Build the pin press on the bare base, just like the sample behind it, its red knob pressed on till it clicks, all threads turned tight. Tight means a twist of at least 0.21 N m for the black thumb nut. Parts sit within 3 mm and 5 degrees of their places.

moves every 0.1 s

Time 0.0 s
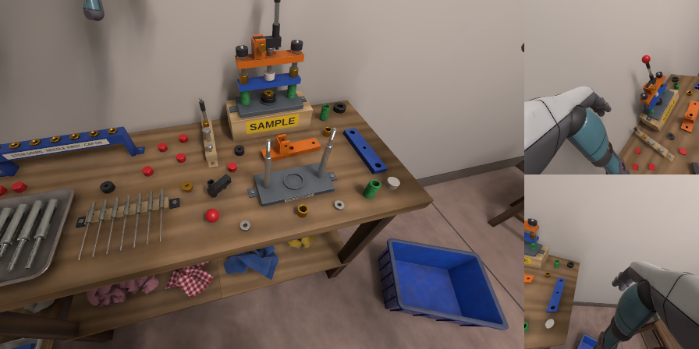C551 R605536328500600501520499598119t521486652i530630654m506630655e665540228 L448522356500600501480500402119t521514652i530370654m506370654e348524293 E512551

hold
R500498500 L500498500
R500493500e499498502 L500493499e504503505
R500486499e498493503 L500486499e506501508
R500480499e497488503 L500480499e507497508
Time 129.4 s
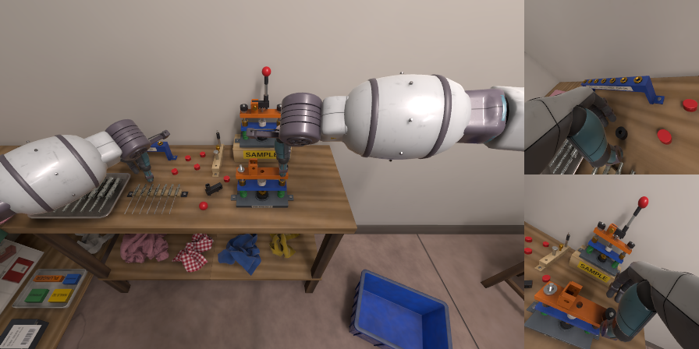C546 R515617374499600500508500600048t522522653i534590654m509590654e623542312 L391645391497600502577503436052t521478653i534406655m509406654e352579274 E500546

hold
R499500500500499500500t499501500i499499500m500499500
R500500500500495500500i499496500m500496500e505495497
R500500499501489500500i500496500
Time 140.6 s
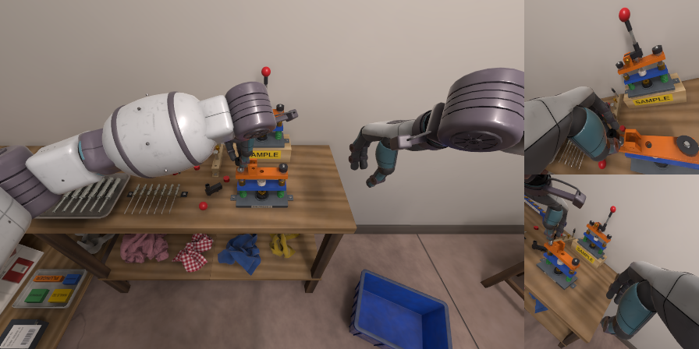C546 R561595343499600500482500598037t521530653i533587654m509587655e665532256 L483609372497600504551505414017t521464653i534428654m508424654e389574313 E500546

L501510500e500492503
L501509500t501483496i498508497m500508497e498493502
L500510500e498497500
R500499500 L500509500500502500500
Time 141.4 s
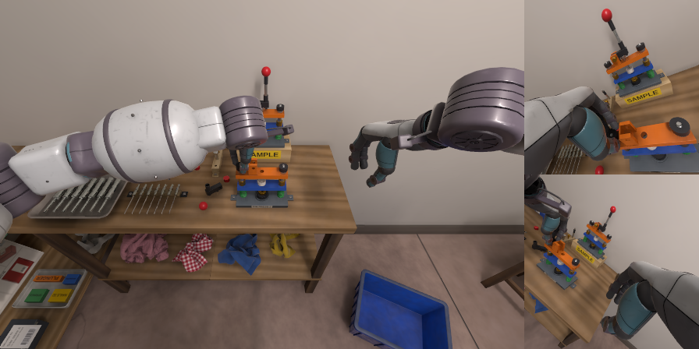C546 R561595343499600500482499598037t521530653i533587654m509587655e665532256 L483614372496600504531505405017t520464653i534428654m509424654e384570311 E500546

L500501499500526499500
L500501499500525499500e475501482
L500501499500520500500
L500501500501514499500
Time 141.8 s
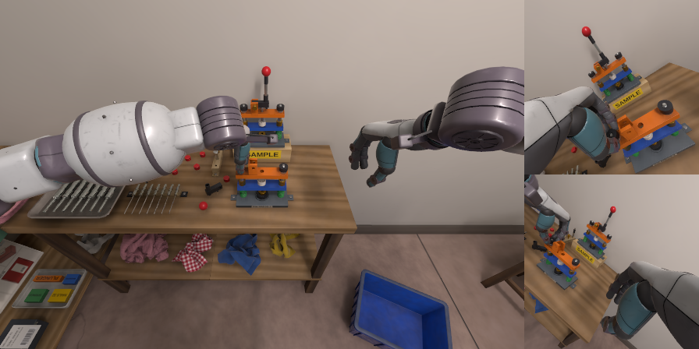C546 R561595343499600500482499598037t521530653i533587654m509587655e665532256 L484614372497600505501505400017t520463653i534428654m509424654e376569305 E500546

L500501500501507499500
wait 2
L500502500t501488497i499506498m500506497
Lt500496499i500502499m500502499
Lt500501500i500499500m500499500
hold
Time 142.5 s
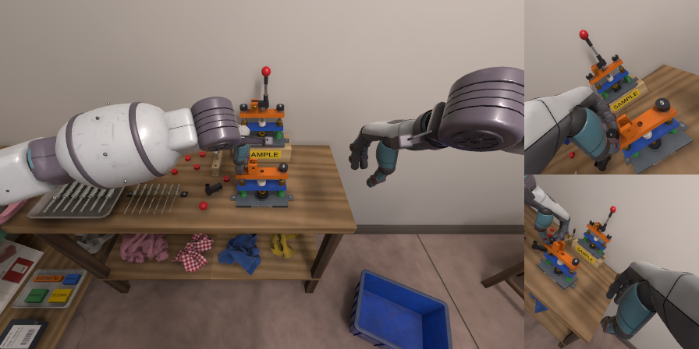C546 R561595343499600500482500598037t521530653i533587654m509587655e665532256 L483614372499600506497506400019t521464653i534427654m509423654e373569304 E500546

Lt500501500i500499500m500499500
L500501500499501500500i500499500
L501502502499505500500t500503500i500497500m500497500
L501502504498509500500t500506500i500490500m500493500
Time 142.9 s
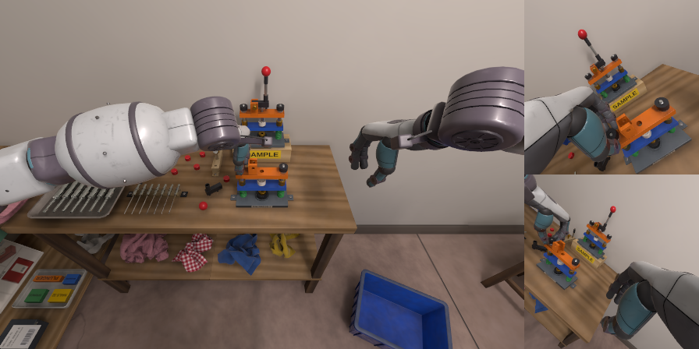C546 R561595343499600500482500598037t521530653i533587654m509587655e665532256 L484615372499600505495505400023t521466653i534426654m509421655e373569303 E500546

L501503504498511500500t501510500i500484500m500490500
L502503504498512500500t501510500i500480500m500490500
L502504504498512499500t501509500m500490500
L500503506498511499500t500508500i500492500m500491500e495495497
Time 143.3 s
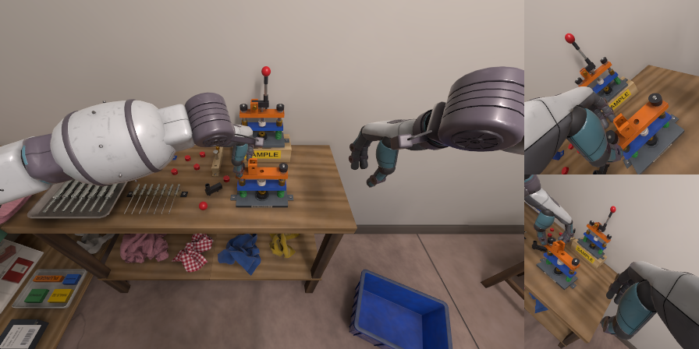C546 R561595343499600500482500598037t521530653i533587654m509587655e665532256 L484616373499600502479502402051t521478653i534405654m509409655e371568302 E500546

L497502510498507499500t500504500e497494499
L494501516499503500500i500500501
L493500521
L496500524t500498500
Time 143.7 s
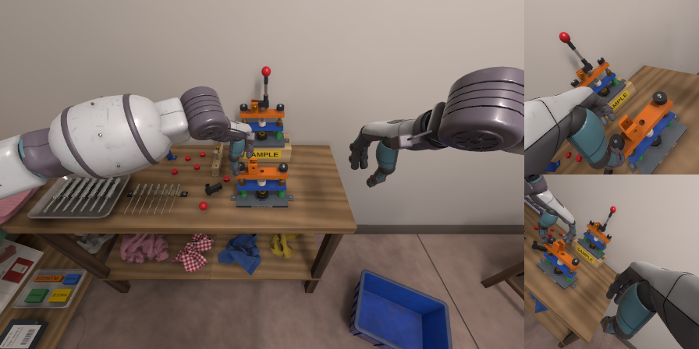C546 R561595343499600500482499598037t521530653i533587654m509587655e665532256 L482617379499600500472500404064t521487654i534403655m509403655e371567302 E500546

L506499522t500493500
L516499519t502489500
L516499520t506488500
L506500518t511488500e509497508
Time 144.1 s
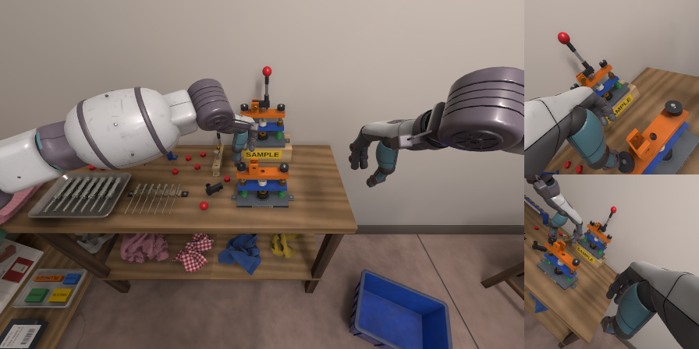C546 R561595343499600500482500598037t521530653i533587654m509587655e666532256 L486617387499600500472500404058t517481653i534403655m509403655e376567306 E500546

L479500500e485495489
L461499477t501502500e464495471
L480499455t499505500e471500475
L515501448t498505500e494505493
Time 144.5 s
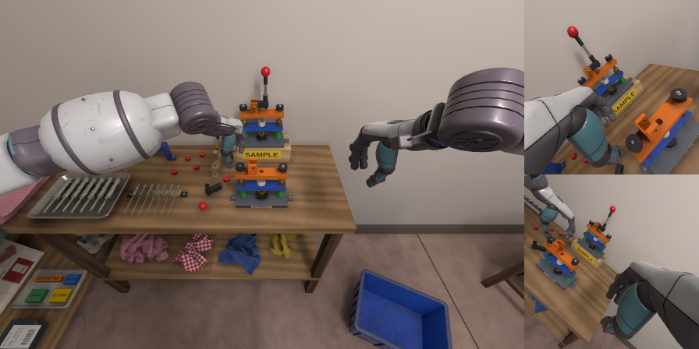C546 R561595343499600500482499598037t521530653i533587654m509587655e666532256 L476617381499600501473501404056t523479653i534403655m509403655e368566299 E500546

L539501468e515507512
L538500496
L521501514
L501500516
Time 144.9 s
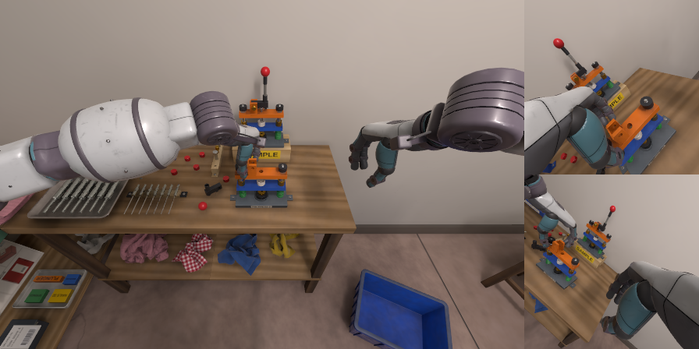C546 R561595343499600500482500598037t521530653i533587654m509587655e664532256 L488617374499600501473500404058t521481653i534403655m509403655e373568304 E500546

L484499511
L478499507
L481500513
L490500522t494494500e498495500
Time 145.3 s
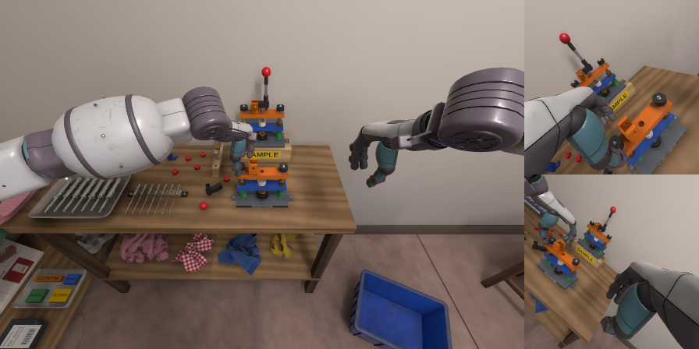C546 R561595343499600501482499598037t521530653i533587654m509587655e665532257 L483617379499600501473500404065t524488653i534403655m509403655e371568303 E500546

L505500523t495491500
L516500521t499487500
L515500519t504488500
L505500517t509490500
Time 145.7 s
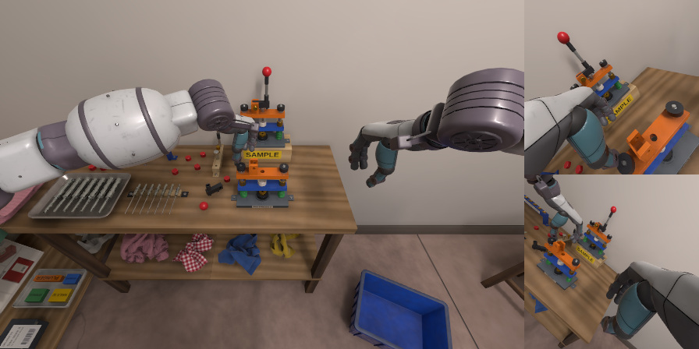C546 R561595343499600500482500598037t521530653i533587654m509587655e665532256 L485617387499600500472500404056t516479653i534403655m509403655e376567306 E500546

L479500499t507496500
L462500477t502503500e464496472
L480500455t500505501e471498476
L515499448e494503494
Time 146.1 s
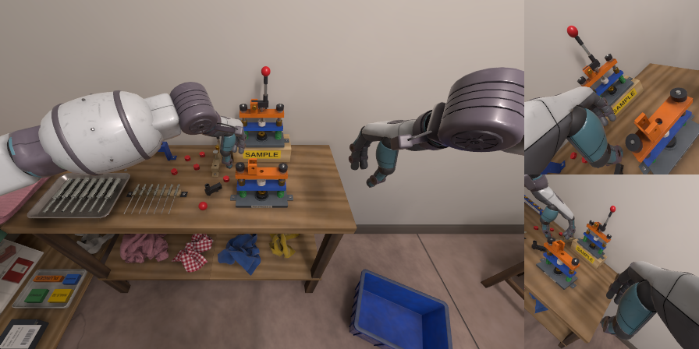C546 R561595343499600500482500598037t521530653i533587654m509587655e666532256 L476617381499600501473501404055t521479653i534403655m509403655e368566299 E500546

L539500468t500503500e516506512
L538501496
L521501514
L501501516
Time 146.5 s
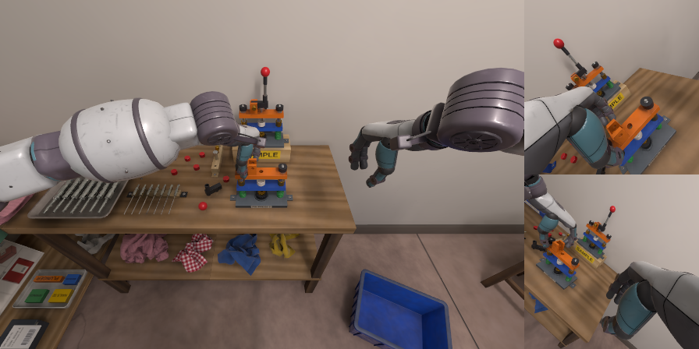C546 R561596343499600500482500598037t521530653i533587654m509587655e664532256 L488617375499600501473500404058t521481653i534403655m509403655e373568304 E500546

L484499511
L478498507
L481499513t495498500
L490500522t494494500e497495500
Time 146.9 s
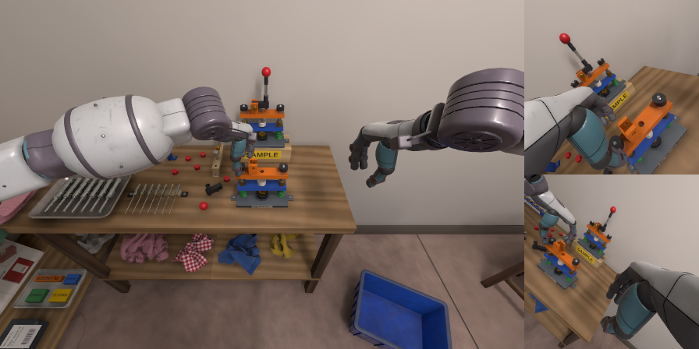C546 R561595343499600501482499598037t521530653i533587654m509587655e665532257 L483617379499600501473500404065t525488654i534403655m509403655e371568303 E500546

L505501523t495491500
L516500520t499487500
L516500519t504487500
L505500517t509490500
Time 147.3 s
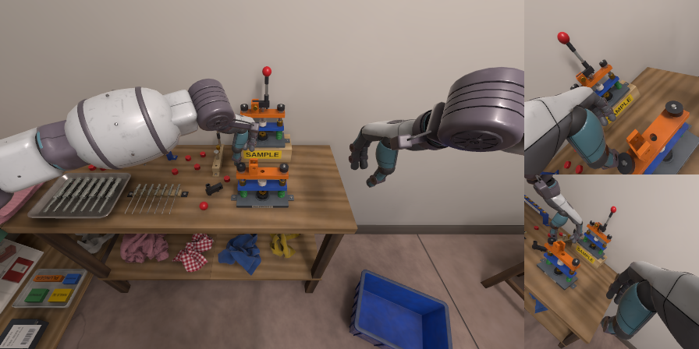C546 R561595343499600500482500598037t521530653i533587654m509587655e666532256 L485617387499600500472500404056t516479653i534403655m509403655e376567306 E500546

L479500499t507496500
L461499477t502503500e463495471
L480500455t500505500e470498475
L513500448t500505500e492503492
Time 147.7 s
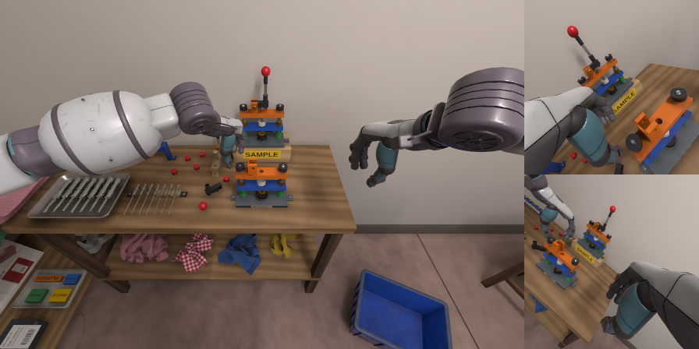C546 R561595343499600500482500598037t521530653i533587654m509587655e666532256 L476617381499600501473501404055t521478653i534403655m509403655e367566299 E500546

L526500462t500503500
hold
L504501499
hold
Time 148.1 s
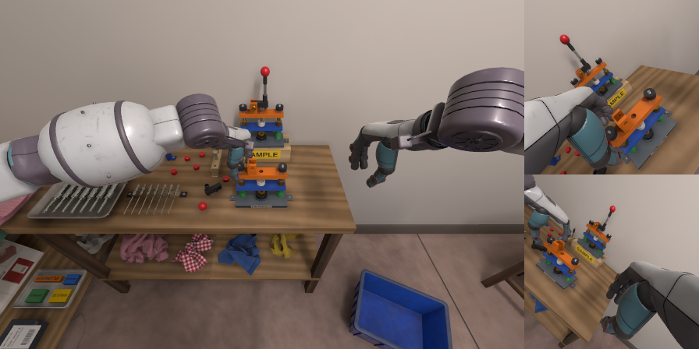C546 R561595343499600500482500598037t521530653i533587654m509587655e665532256 L482617371499600501473501404058t521481653i534403655m509403655e367567299 E500546

hold
hold
L515499506
L525500512
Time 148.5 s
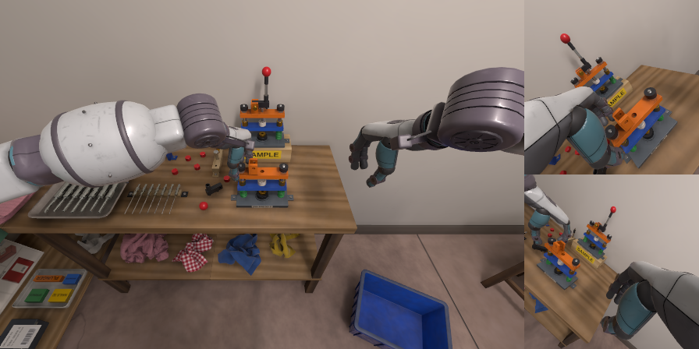C546 R561595343499600500482499598037t521530653i533587654m509587655e665532257 L484617372499600501473500404058t521481653i534403655m509403655e370568301 E500546

L519500516
L501501516
L485499511e492495495
L478499507e486494490
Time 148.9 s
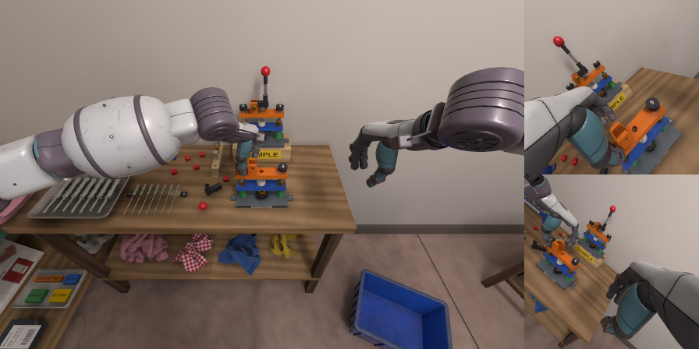C546 R561595343499600500482500598037t521530653i533587654m509587655e665532256 L487617377499600500473500404060t525483653i534403655m509403655e373568304 E500546

L480499513e490495493
L488500522t493494500e499498500
L504501524t494490500e509500508
L516500520t498487500e516501513
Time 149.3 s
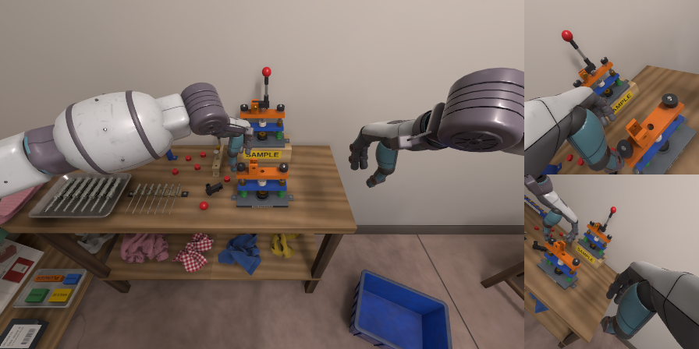C546 R561595343499600500482499598037t521530653i533587654m509587655e666532257 L482617384499600500473500404065t516488653i534403655m509403655e373567304 E500546

L516500519t503488500e516500513
L505500516t507491500
L479500499t506498500
L461499477t503503500
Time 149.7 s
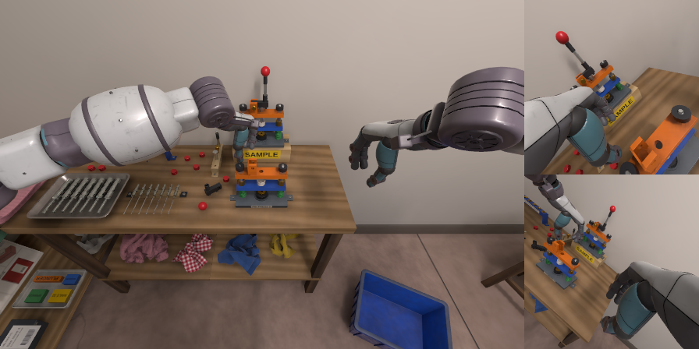C546 R561595343499600500482500598037t521530653i533587654m509587655e664532256 L482617388499600500472500404053t520476653i534403655m509403655e374566305 E500546

L480500456t501505500e470499475
L515500448t500504500e494503493
L539500467e516505512
L538500496e525505520
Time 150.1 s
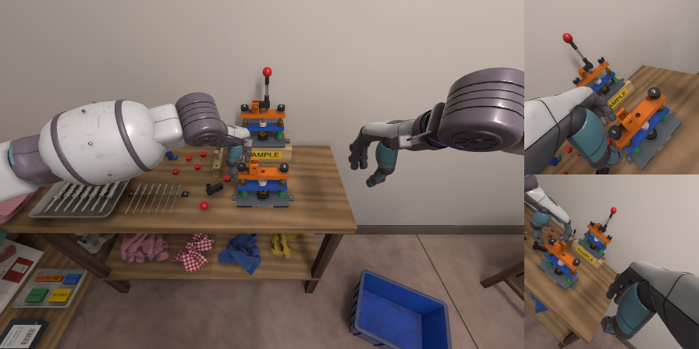C546 R561595343499600501482499598037t521530653i533587654m509587655e666532257 L484617373500600501473501404057t521481653i534403655m509403655e370568301 E500546

L521501514e519502516
L501501516e506499506
L484499511
L478499507
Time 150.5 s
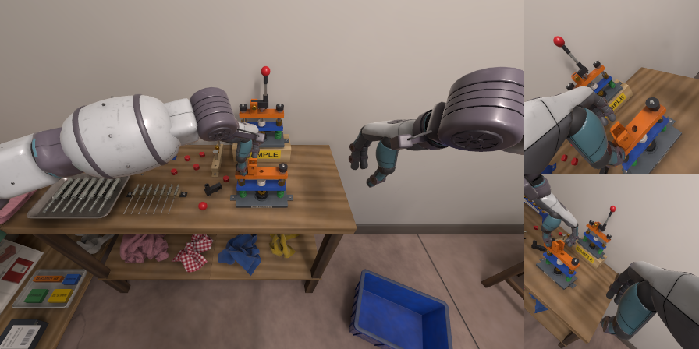C546 R561595343499600500482500598037t521530653i533587654m509587655e665532256 L487617377499600500473500404059t526483653i534403655m509403655e373567304 E500546

L481499513
L489500522t493495500
L505501524t494492500
L516500521t498488500
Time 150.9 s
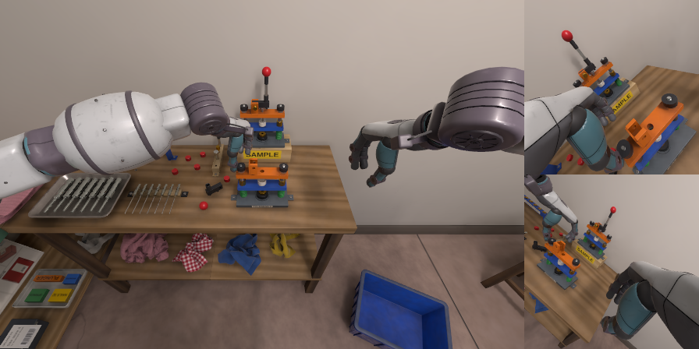C546 R561595343499600500482499598037t521530653i533587654m509587655e666532257 L482617383499600500473500404065t516488653i534403655m509403655e373567304 E500546

L516500519t503488500e516498513
L505499517501500500500t508490500
L479500499t506497500
L461500477t503503500
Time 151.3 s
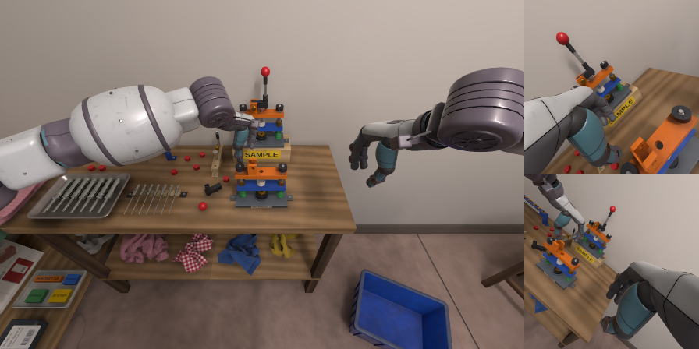C546 R561595343499600500482500598037t521530653i533587654m509587655e664532256 L482617388499600500472500404053t520476653i534403655m509403655e374567305 E500546

L480500455t501505500e470499475
L515500448e494502494
L539501467
L538501496
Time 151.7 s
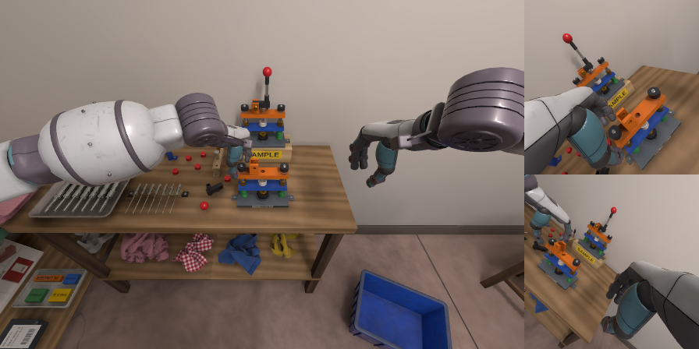C546 R561595343499600500482499598037t521530653i533587654m509587655e666532257 L484617373500600502472502404058t521481653i534403655m509403655e370568301 E500546

L521500514
L501500517
L484499511
L478499507
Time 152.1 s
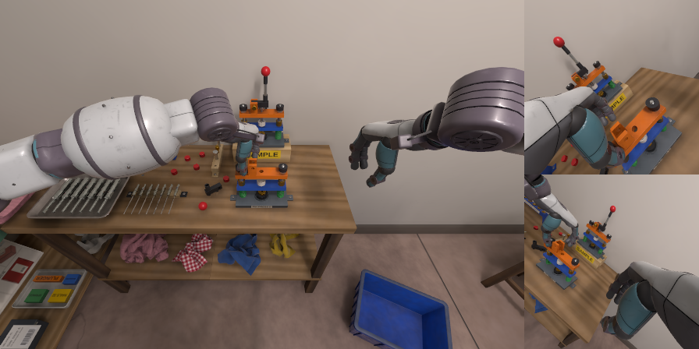C546 R561595343499600500482500598037t521530653i533587654m509587655e665532256 L488617377499600501472500404059t524482653i534403655m509403655e373568303 E500546

L481500513t495498500e490494494
L489500522t493495500
L505501524t494491500
L516500521t498488500
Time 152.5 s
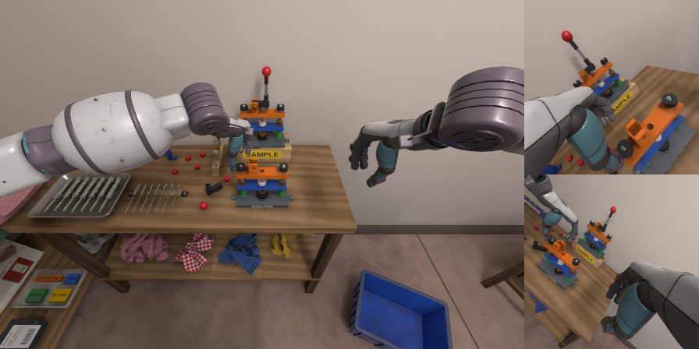C546 R561595343499600500482499598037t521530653i533587654m509587655e666532256 L482617383499600501472500404065t516488653i534403655m509403655e373567304 E500546

L516500519t504488500
L505499516t508491500
L478500499t506497500
L461500477t502503500e464495471
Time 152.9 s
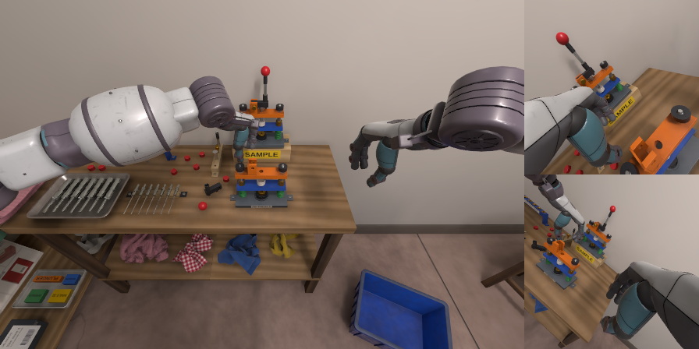C546 R561595343499600500482500598037t521530653i533587654m509587655e664532256 L482616388499600501472500404053t521476653i534403655m509403655e374567305 E500546

L480500456t501505500e470497475
L513499448e492502492
L525501462
L515501485t500501500
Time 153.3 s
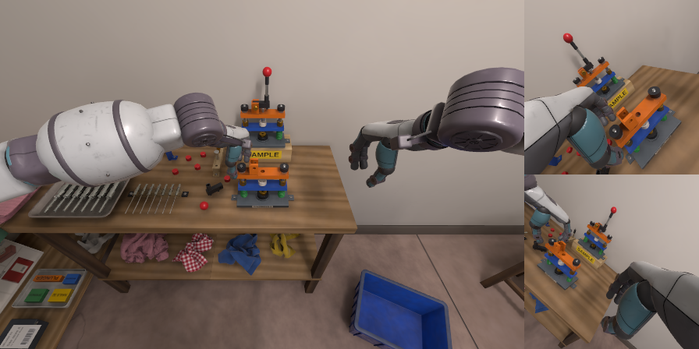C546 R561595343499600500482499598037t521530653i533587654m509587655e666532257 L482617372500600502472502404057t522481653i534403655m509403655e368568300 E500546

hold
hold
hold
hold
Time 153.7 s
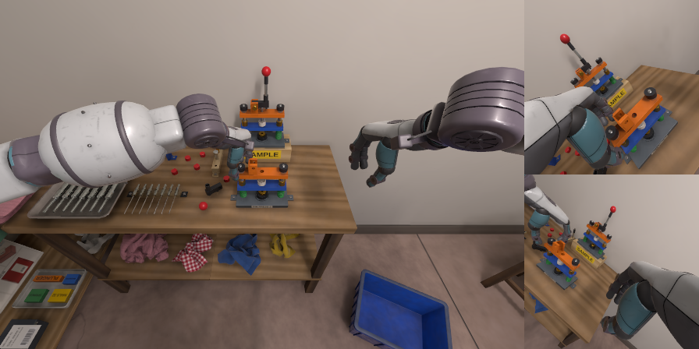C546 R561595343499600500482500598037t521530653i533587654m509587655e666532256 L483617371499600501472501404058t521481653i534403655m509403655e369567299 E500546

L515500504
L526500510
L520500515
L501500516
